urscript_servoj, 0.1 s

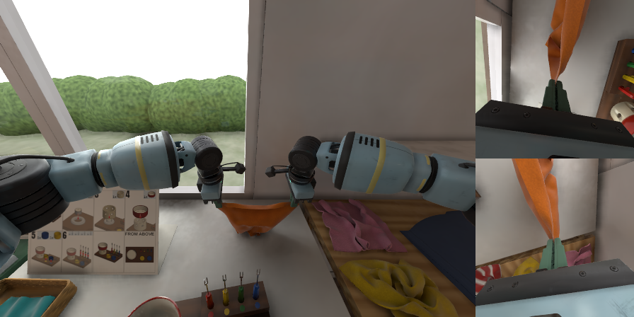R joints 123 32 -100 88 87 -83 -35, 592 -189 190, 18 -8 -98, 98 2 18, 2. L joints 122 20 -98 82 92 -77 -28, 585 63 193, 17 -9 -98, -99 1 -17, 2. Torso joints 429. Base. Head 0 29. Camera 193 0 576, 88 0 -48, 0 -100 0
servoj([2.1531, 0.5632, -1.7475, 1.5306, 1.5147, -1.4431, -0.6113]) # right
rq_move(250) # right
servoj([2.1286, 0.3472, -1.7027, 1.4366, 1.5983, -1.3453, -0.4930]) # left
rq_move(251) # left
set_torso([0.429])
set_base([0.000, 0.000, 0.0000])
set_head([0.0001, 0.4993])

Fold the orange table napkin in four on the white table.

servoj([2.1888, 0.5467, -1.7242, 1.4914, 1.5137, -1.4760, -0.6199]) # right
rq_move(255) # right
servoj([2.1586, 0.3391, -1.6725, 1.3772, 1.6034, -1.3681, -0.5345]) # left
rq_move(255) # left
set_base([0.000, 0.000, 0.0001])
set_head([0.0025, 0.4999])
